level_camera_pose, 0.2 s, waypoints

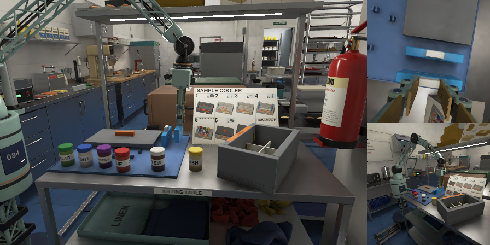R -22 307 1114, -7 100 1, 12 0 99, 43. Base. Camera 1302, 0 28 96, 100 2 0
R495577528493600501512500599043 B500500500

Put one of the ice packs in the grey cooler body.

R498568524493600500505500600032
